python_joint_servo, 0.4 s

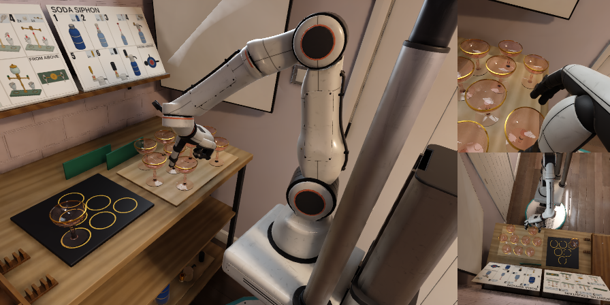R joints -16 6 127 -69 66 131, 542 -24 143, 33 -1 -94, -6 -100 -1, 110, tips 22 1 177, 34 133 179, 9 131 178, -14 57 94, -30 56 85. Torso joints 538. Base. Camera -103 612 699, 51 -70 -50, -77 -63 11
arm.servo_j([-0.286, 0.104, 2.218, -1.207, 1.159, 2.290])
arm.gripper.move(0.110)
arm.move_thumb(0.022, 0.001, 0.177)
arm.move_index(0.034, 0.133, 0.179)
arm.move_middle(0.009, 0.131, 0.178)
arm.move_ring(-0.014, 0.057, 0.094)
arm.move_little(-0.030, 0.056, 0.085)
torso.move(0.538)
base.move(0.000, 0.000, 0.000)

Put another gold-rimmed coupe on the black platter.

arm.servo_j([-0.284, 0.154, 2.238, -1.230, 1.105, 2.377])
arm.gripper.move(0.098)
arm.move_thumb(0.021, 0.006, 0.177)
arm.move_index(0.034, 0.129, 0.179)
arm.move_middle(0.009, 0.123, 0.178)
arm.move_ring(-0.014, 0.057, 0.093)
